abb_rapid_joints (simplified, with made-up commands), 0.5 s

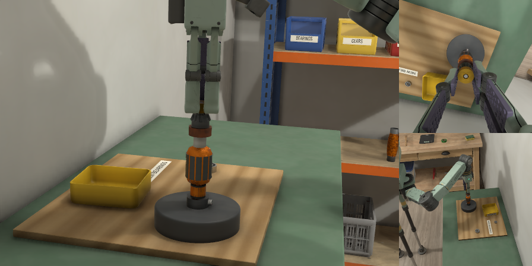R joints 61 108 -67 102 -67 107 -147, 667 -48 1020, 0 0 -100, -27 96 0, 24. Torso joints 607. Camera 502 691 1160, 21 -95 -24, -97 -23 3
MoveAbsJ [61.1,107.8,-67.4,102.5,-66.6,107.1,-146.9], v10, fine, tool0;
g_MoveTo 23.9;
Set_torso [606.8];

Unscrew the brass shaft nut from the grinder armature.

MoveAbsJ [60.7,106.7,-66.7,102.6,-67.5,107.9,-163.9], v10, fine, tool0;
g_MoveTo 18.8;
